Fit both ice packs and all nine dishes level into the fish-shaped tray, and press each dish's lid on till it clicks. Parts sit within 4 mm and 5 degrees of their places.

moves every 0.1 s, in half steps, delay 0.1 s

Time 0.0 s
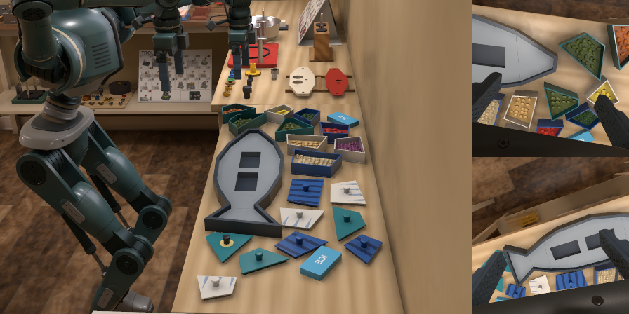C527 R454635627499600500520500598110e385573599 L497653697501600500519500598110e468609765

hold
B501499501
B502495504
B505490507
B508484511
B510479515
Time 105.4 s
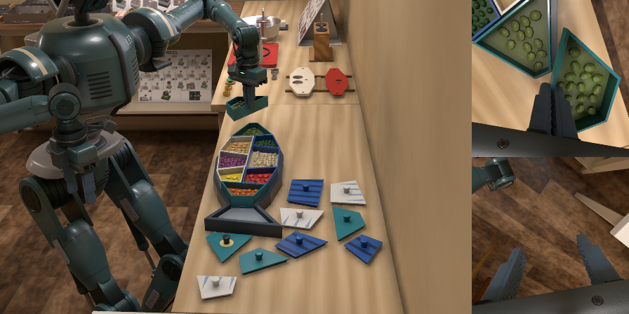C527 R409669548500600500570500429061e336626533 L502683694500600501433500574002e479624761

L491500377499528501500
L491502377500528500500
L491502377500528500500
L491500377500528500500
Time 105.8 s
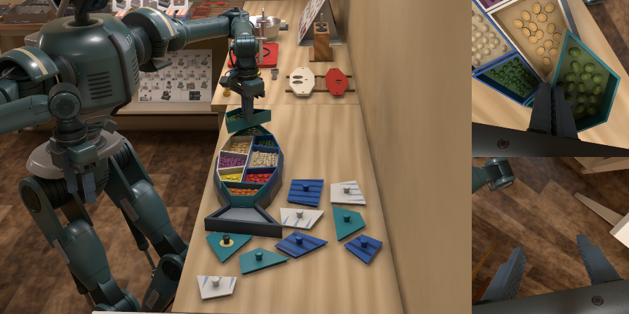C527 R409668548500600500570500429061e337626533 L500683667500600501450499587002e500636738

L492500375497528500500e556524373
L491500377497528500500
L492500378499528499500
L491500377500528500500
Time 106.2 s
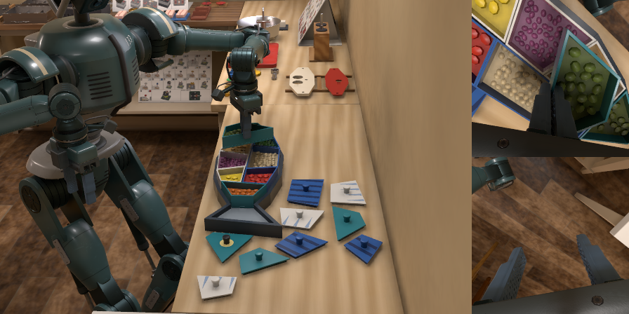C527 R409669548500600500570500429061e337626533 L498683641500600500469500595002e510641710

L491500377500528500500
L492500378499530499500
L492500378497530500500
L492500378499528501500
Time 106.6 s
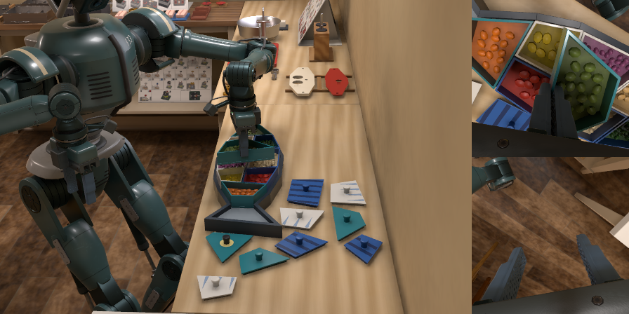C527 R409669548500600500570500429061e337626533 L496683614501600501490499600002e509641683

L492500378499528499500
L492502378499528499500
L493504382497528500500
L496508399499524499500
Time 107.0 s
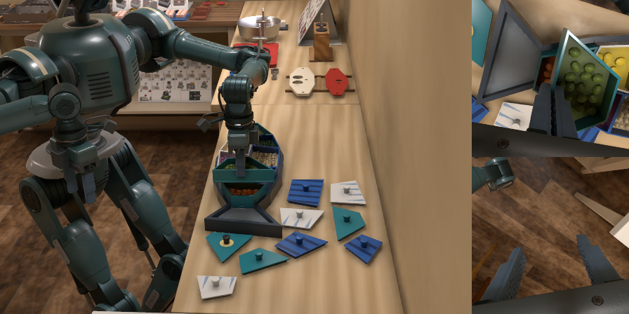C527 R409669548500600500570500429061e337626533 L495683588500600501511499599002e501638659

L497510421499518499500
L499514446499512499500
L501518466497508500500
L503514486
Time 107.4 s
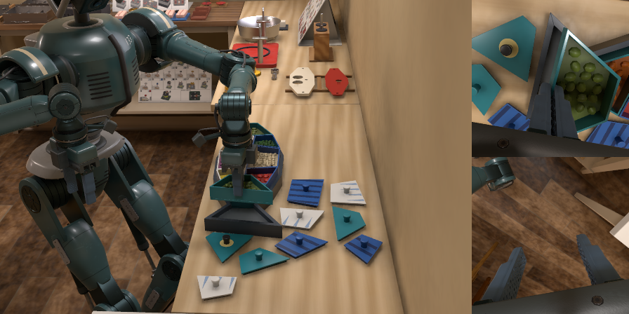C527 R409669547500600500570500429061e337626533 L493686573501600501523499597002e492637647

hold
hold
hold
L500500500
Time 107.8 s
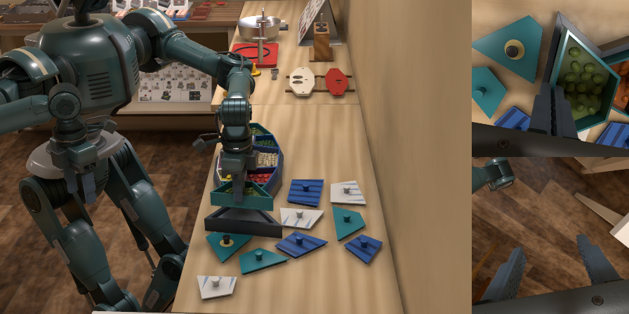C527 R409669548500600500570500429061e336626533 L494687572501600500524500597002e492637647

L500502500501500499500
L500506500503500497500
L500510500
L500510500
L500510500
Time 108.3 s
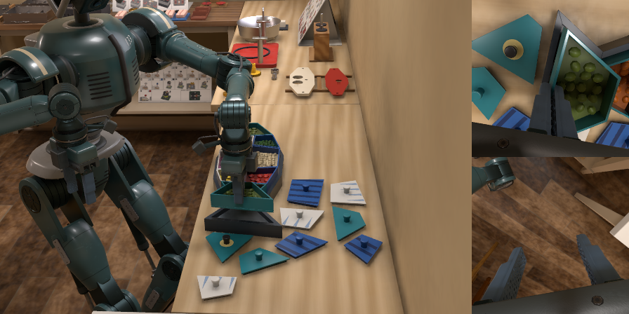C527 R409669547500600500570500429061e336626533 L494689572502600501524499597002e492638646

L500510500
L500510500
L500510500
L500510503
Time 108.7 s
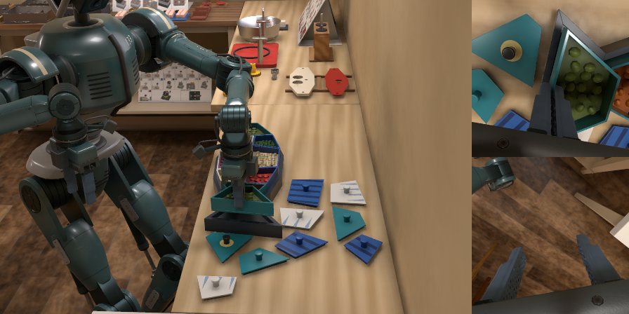C527 R409669548500600500570500429061e336626533 L494691572502600501524499597002e491639646

L500510503
L500510503
L499510501
L500510500
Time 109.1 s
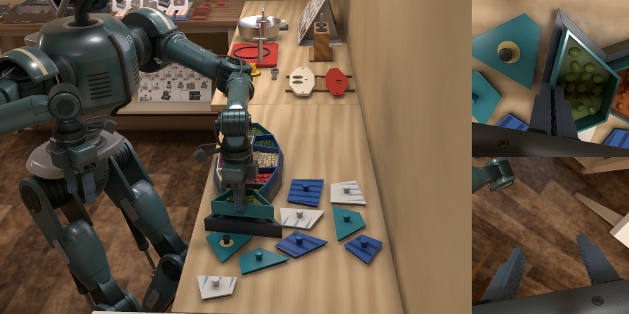C527 R409669548500600500570500429061e336626533 L494694572502600501524499597002e491640647

L500510500
L500510500
L500510500
L500510500
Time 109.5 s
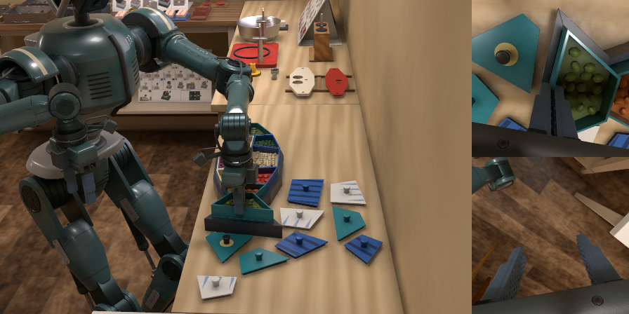C527 R409669548500600500570500429061e336626533 L494696572502600501524499597002e491641647

L500510500
L501508501
L501506501
L500504500
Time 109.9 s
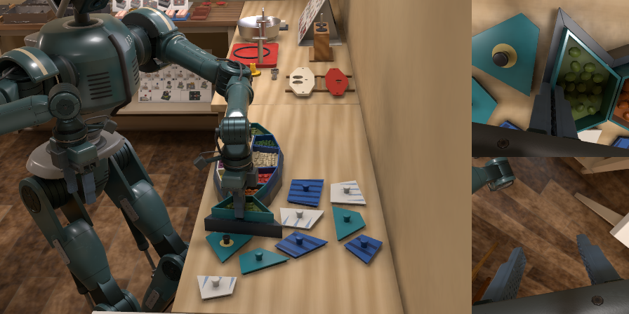C527 R409669548500600500570500429061e336626533 L494698572502600501524499597002e491642647

L500506500
L500508500
L500500500500500500500
hold
hold
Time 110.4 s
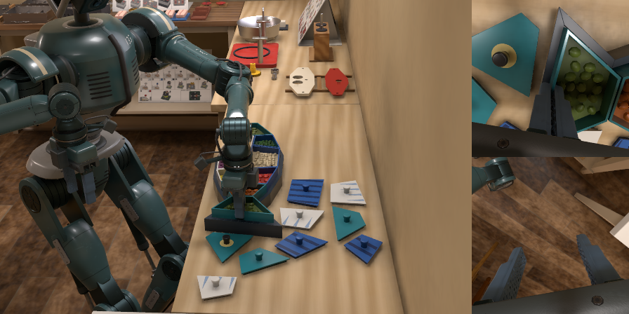C527 R409669548500600500570500429061e336626533 L494698572501600501524499597002e491642647

hold
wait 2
L500500500500500500510
hold
hold
